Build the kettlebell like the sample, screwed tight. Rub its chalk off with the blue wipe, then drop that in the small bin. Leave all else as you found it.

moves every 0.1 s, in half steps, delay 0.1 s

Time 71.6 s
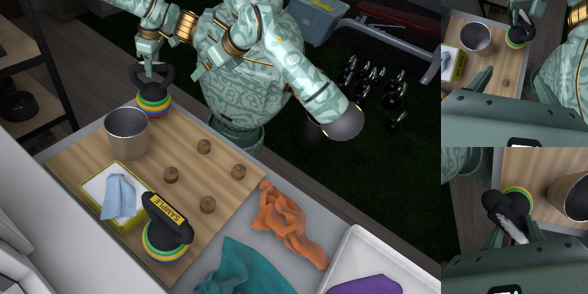C550 R467645440500600500475500403046e418604491 L510614406459585532561500579087e589599357

hold
hold
hold
hold
R500498500500508500528
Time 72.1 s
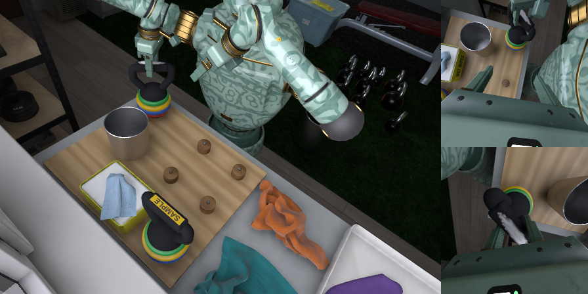C550 R467645440500600500484500401042e418604491 L510614406459585532561500579087e589599357

hold
hold
R502500501500502500500
R502486501
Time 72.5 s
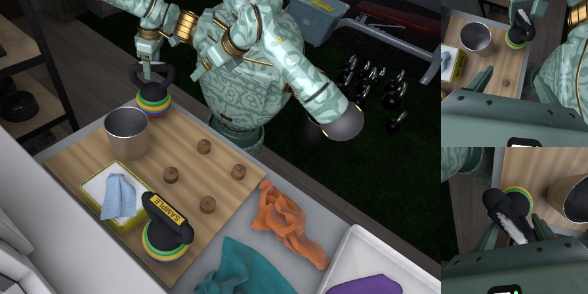C550 R467645440500600500482500402070e418604491 L510614406459585532561500579087e589599357

R502462501
R500438500
R500420496500496500500
R498430473501484503497
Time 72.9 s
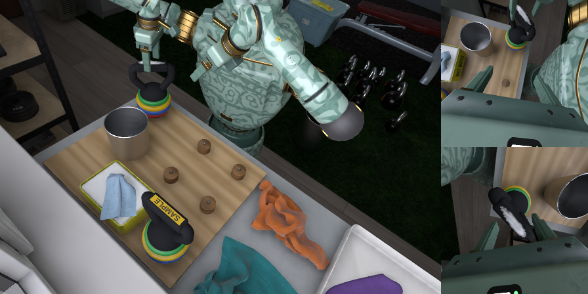C550 R467631439500600499484499401070e420598490 L510614406459585532561500579087e589599357

R494464437500464507500
R490494414500450512500e522466438
R490510407498448511500e522474438
R490514407495446511500
